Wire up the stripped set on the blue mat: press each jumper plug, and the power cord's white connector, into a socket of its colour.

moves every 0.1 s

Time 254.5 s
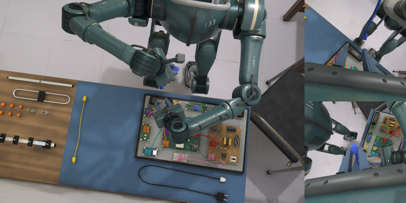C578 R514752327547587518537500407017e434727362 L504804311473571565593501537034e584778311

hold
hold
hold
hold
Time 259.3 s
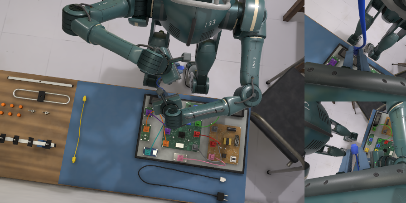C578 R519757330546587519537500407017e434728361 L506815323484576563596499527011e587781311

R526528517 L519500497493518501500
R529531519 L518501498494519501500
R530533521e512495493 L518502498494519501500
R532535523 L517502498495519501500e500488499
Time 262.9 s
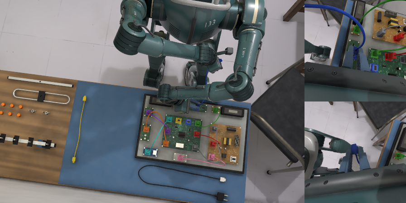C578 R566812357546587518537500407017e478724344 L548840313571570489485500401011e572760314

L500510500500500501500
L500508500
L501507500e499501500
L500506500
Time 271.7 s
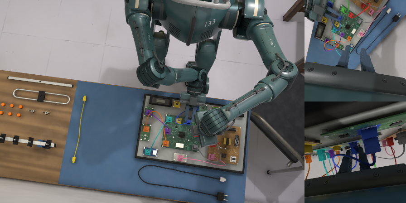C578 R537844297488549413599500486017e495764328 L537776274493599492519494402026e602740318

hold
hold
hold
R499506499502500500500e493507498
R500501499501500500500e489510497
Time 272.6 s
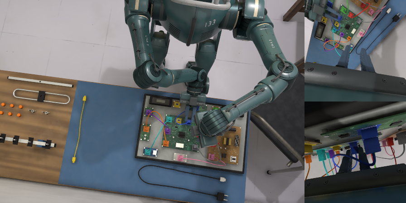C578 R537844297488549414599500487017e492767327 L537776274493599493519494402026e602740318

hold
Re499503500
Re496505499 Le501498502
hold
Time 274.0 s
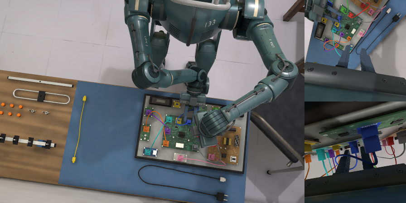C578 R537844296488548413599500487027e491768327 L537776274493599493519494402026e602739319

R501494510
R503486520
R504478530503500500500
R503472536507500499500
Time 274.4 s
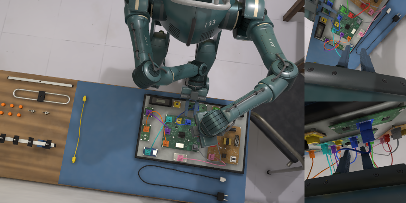C578 R538839304489550414599500487027e491766327 L537776274493599493519494402026e602739319

R496469538513501498500
R487470536517501498500
R472476524518500498500
R459484513519500498500e435479508
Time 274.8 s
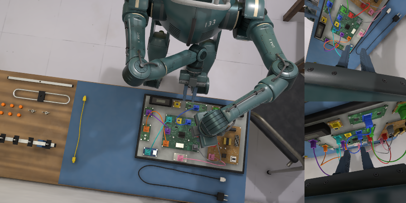C578 R533827318490567426599500487027e479758328 L537776274493599493519494402026e602739319

R449493502520500497500
R448499496520500497500
R449504493520501498500
R451507492520501498500
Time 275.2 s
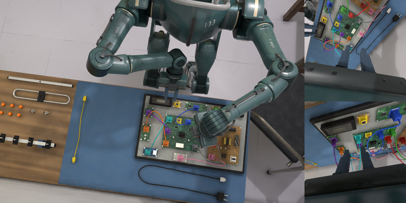C578 R515825318493583445599499487027e447754336 L537776274493599493519494402026e602739319

R452508492519500497500e445505535
R452507493519500497500e452504536
R451506496519500498500
R451505499520500498500
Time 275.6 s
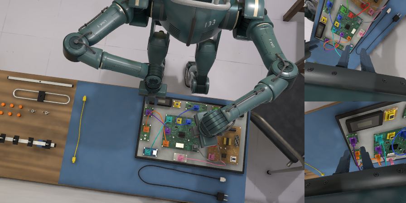C578 R493828315497596473599499486027e426757351 L537776274493599493519494402026e602739319

R450502504520500498500
R449498507520500498500
R448497510519500498500
R449497511519500497500e485504523
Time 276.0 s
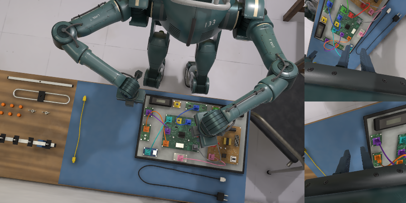C578 R475828317500600498599500485027e415761363 L537776274493599493519494402026e602739319

R450499511520500497500
R453500510519500498500
R455503510519499498500
R455504508519500498500
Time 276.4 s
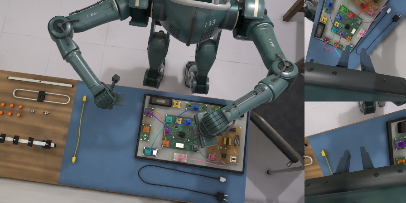C578 R452828322505596528599500485027e412763369 L537776274493599493519494402026e602739319

R455507507520500498500
R455508505520500498500
R453511505519500498500
R453513504518500498500e511508480
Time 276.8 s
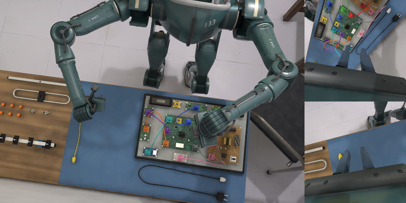C578 R433831324508584554599500485027e413767365 L537776274493599493519494402026e602739319

R456515504516499498500e513510477
R462516502513499499500e513516478
R474520502510500499500e512519482
R485521501506500500500
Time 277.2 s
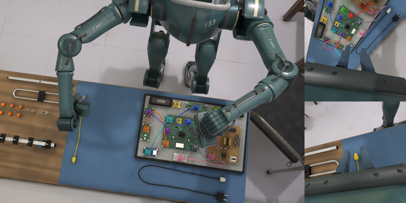C578 R417838325511571569599500485027e419773357 L537776274493599493519494402026e602739319

R494515500
hold
hold
R500500500500500500500
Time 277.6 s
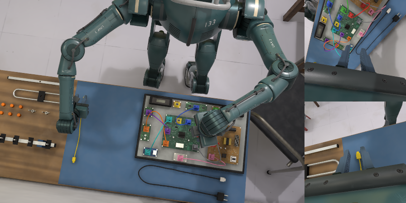C578 R416842325510570571599501485027e420775355 L537776274493599493519494402026e602739319

hold
hold
R501508499499500499497
R501516499499500499497
R501520500499501499500
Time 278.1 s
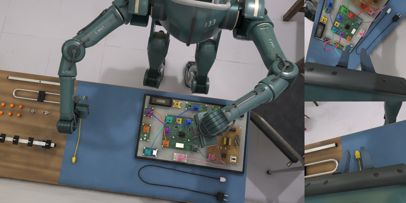C578 R416844325511570571599500485027e421777354 L537776274493599493519494402026e602739319

R501519500
R501516500
R500514500
R500512500
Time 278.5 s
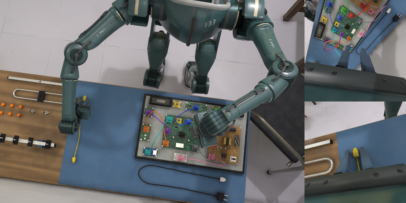C578 R416852325512570570599499484024e422781353 L537776274493599493519494402026e602739319

R500509500
hold
R500501500
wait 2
R500500500500500500476
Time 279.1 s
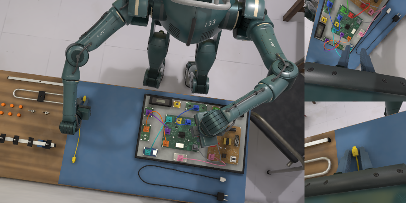C578 R416854325512570570599499484024e423782352 L537776274493599493519494402026e602739319

hold
hold
hold
hold
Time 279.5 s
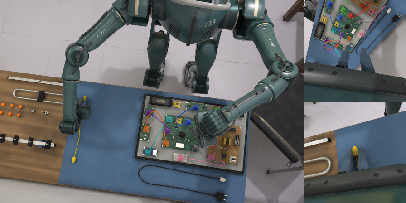C578 R416854325512570570599499484013e423782352 L537776274493599493519494402026e602739319

hold
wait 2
R504489499499501499500 L500500500500500500508
R509477497498502499500
R516467494497505500500
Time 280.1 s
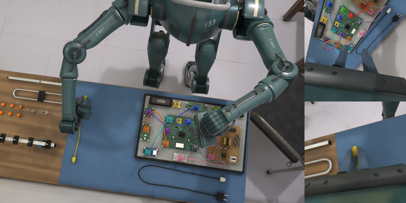C578 R419848324514572568598498482013e421779354 L537776274493599493519494402034e602739319

R523462493497509501500
R528458491496511501500
R530456491495513502500
R532455490494514502500e493476512
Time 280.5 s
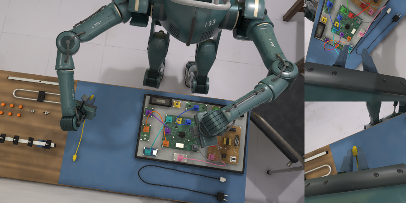C578 R431831321522577560594499466013e417771359 L537776274493599493519494402034e602739319

R532456490493515503500
R532457489494516503500
R533457489495517502500 L499498501
R534458489497517502500 L495491504499500502500
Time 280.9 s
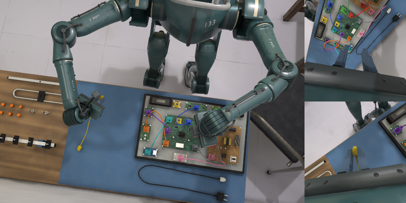C578 R444813316532582547584499446013e415762363 L536776274493599493519494402034e602739319

R535457490498517501500 L489485510498499505500
R536457491500518499500 L479488520498498508500
R536457492503518497500e506483498 L469498528497498510500
R537457492504517495500 L463511532497497513500
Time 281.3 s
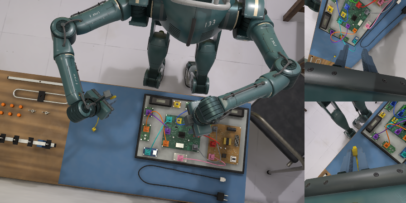C578 R459795312544581539568499427013e417755363 L526773283481598488522493403034e603738320

R538457494505517494500 L462519533497496515500e509505498
R539457496505516494500 L462525532497495516500e509507498
R539457498505515494500 L462527531497495516500
R538457499504514494500 L462529529497496517500
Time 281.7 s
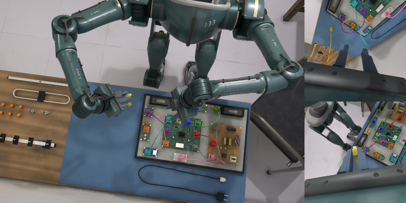C578 R475777311558575533550499413013e419749362 L511783296461590482530494405034e606740319

R536458500503512495500 L462529526496496518500
R532460500502510496500 L462531524496497518500
R528462500502508497500 L462531522497497518500e488512493
R519466500 L465530518498498515500
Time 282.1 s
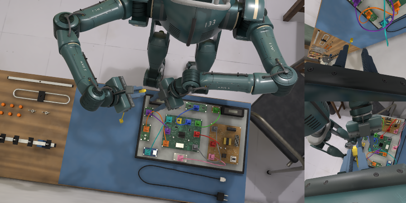C578 R488760311566571527538500407013e423743362 L495795306441577476536498407034e604746316

R511471500 L469527514498499512500
R505477501 L474524508499499507500
R502484500 L480519502499500504500
R500491500 L489511499499500502500
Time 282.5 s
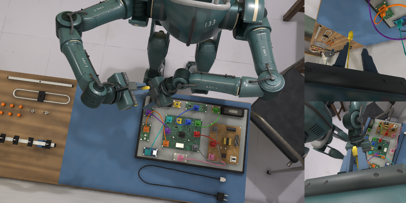C578 R490752311566570527537500407013e426739361 L485804309434571475536500407034e596752313

hold
L500500499
L500500500
hold
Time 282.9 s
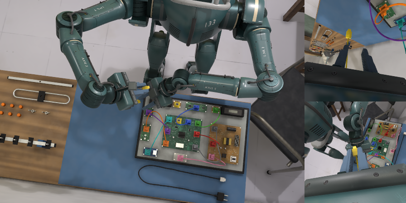C578 R490751311566570527538500407013e426739360 L485805309434570474536500407034e595753313

hold
hold
hold
hold
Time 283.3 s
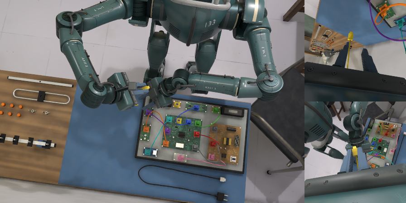C578 R490751311566570527538500407013e426739360 L485805309434570474536500407034e595753313

hold
hold
hold
hold
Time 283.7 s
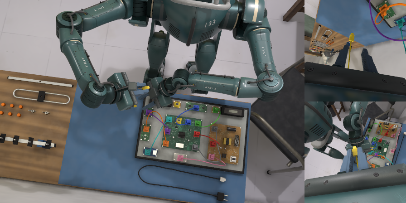C578 R490752311566570527538500407013e426739360 L485805309434570474536500407034e595753313

hold
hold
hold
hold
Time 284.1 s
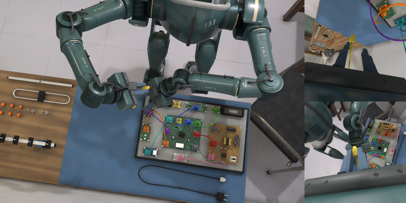C578 R490752311566570527538500407013e426739360 L485805309434570474536500407034e595753313

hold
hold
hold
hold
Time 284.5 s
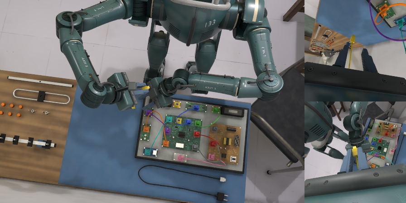C578 R490752311566570527538500407013e426739360 L485805309434570474536500407034e595753313

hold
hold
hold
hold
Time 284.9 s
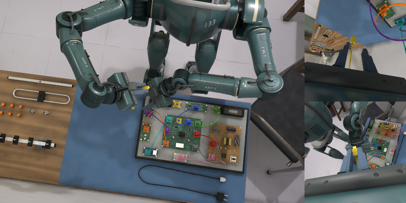C578 R490752311566570527538500407013e426739360 L485805309434570474536500407034e595753313

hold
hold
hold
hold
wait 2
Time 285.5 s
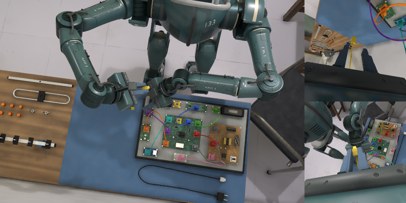C578 R490752311566570527538500407013e426739360 L485805309434570474536500407034e595753313

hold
L494505500500503499500
L489510499500506498500
L485515498500505498500
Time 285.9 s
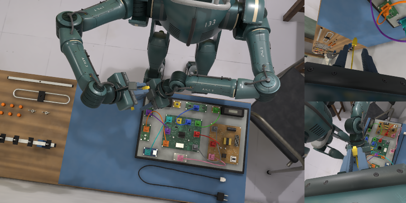C578 R490751311566570527538500407013e426739360 L483807309434571477532500405034e593754313

L484516496500503499500e483506499
L486516496
L488514496
L490511497
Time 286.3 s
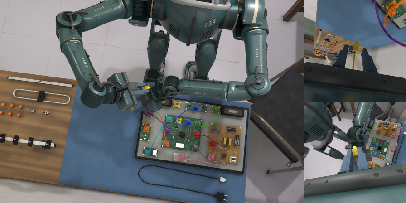C578 R490752311566570527538500407013e426739360 L476813307434572479530499405034e587757312

L492509497
L496505498
hold
hold
hold
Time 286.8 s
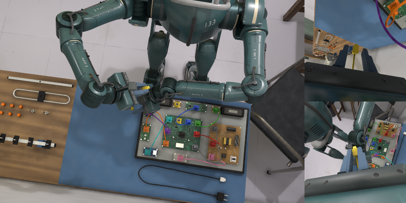C578 R490752311566570527538500407013e426739360 L475815307434572479530499405034e585759312

L499499500500500500466
hold
L499499500
hold
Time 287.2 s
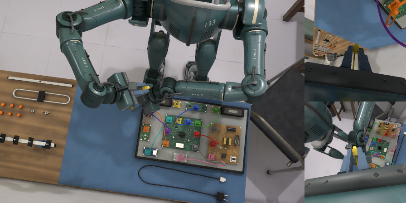C578 R490752311566570527538500407013e426739360 L474815307434572479530499405015e584759312

hold
hold
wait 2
R507507496499500499500 L511498500500497499500
R515514491498499499500 L523496501500493499500
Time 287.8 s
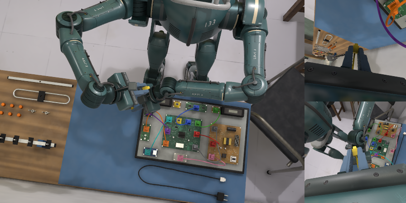C578 R491752310566570526537499407013e426739360 L476815307435572478531499405013e585758312

R523521486497497500500e511501487 L531494506500488499500
R528524483496496501500 L534494511501485499500
R531528480493496502500 L535494513500483500500
R533529478491496504500 L535495510499482501500e515491502
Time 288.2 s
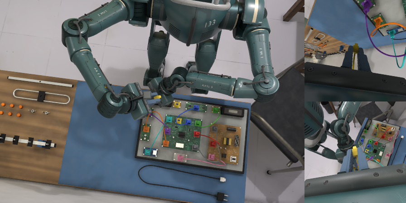C578 R502762304564572525542494410013e432740353 L490812310441573466549499413013e594755312

R534530476490496505500 L534497506499481501500e512493502
R534529475489495506500 L533499501499481501500e510495502
R534529474488495507500 L533501497499481501500
R534527474488495508500 L532503494499481501500
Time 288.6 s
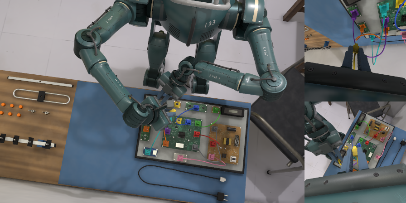C578 R514773295557580519549486414013e443740344 L502812312449571451568499427013e599753313

R534527474488495509500 L531507492499481500500
R533529474488494510500 L529511489500481499500
R532531476488494511500 L527516487501481499500e501507498
R531533478489495511500 L525520486501481500500e499509498
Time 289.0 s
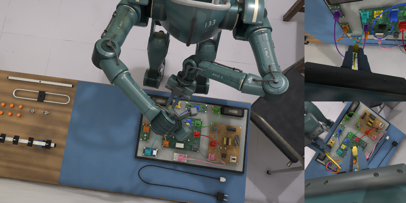C578 R529787283542590508560479422013e459741336 L516816307467571438587498451013e601755313

R529535481490495511500 L522525484500481500500e498513496
R527537484492495509500 L520528484500482501500e496518496
R523534487494496507500 L516530485499483501500e495521495
R520530489495497505500 L513532487498486502500e494522496
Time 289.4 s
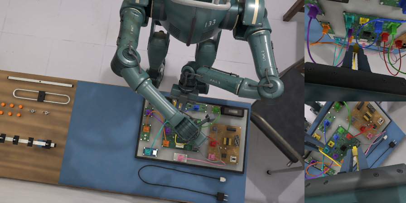C578 R541801276530595500568479429013e475745332 L524827300483571432597500475013e599762311

R517524490497499503500 L508530492498491501500
R515518492 L504525496499495501500
R509510496 L501515500
L500506500
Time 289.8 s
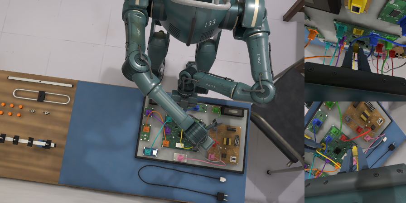C578 R547809273527596498569479431013e483750330 L527837298488570429599501485013e597770310

hold
R499499500
hold
hold
L500504500
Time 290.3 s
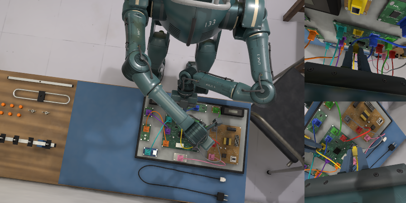C578 R547809273527596498569479431013e482750330 L526838298488570429599501485013e597770310

L500510499501501500500
L499512499
L500510499
L500507500
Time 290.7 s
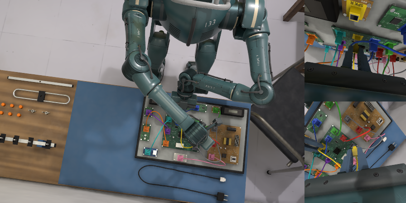C578 R547809273527596498569479431013e482750330 L526842298488570430599501484013e597773310

L500506500
L500506500
L500506500
L500507501e497502500
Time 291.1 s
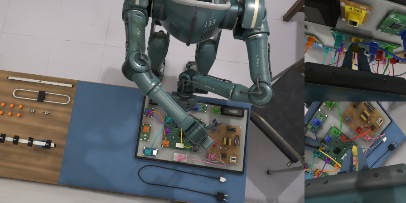C578 R547809273527596498569479431013e482750330 L526843298488570430599501484013e597774310

L500509500e497502500
L501510500
L501511500
L501512500
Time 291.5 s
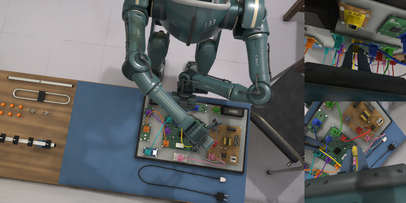C578 R547809273527596498569479431013e482750330 L526845298487569429599501484013e596775310

L501512500502500500500
hold
hold
L501506500502500500500
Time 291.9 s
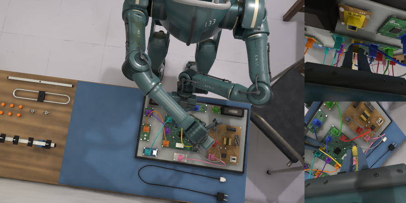C578 R547809273527596498569479431013e482750330 L526845298487569428599501484013e596775310

L500501500500500500500
L500499500
hold
hold
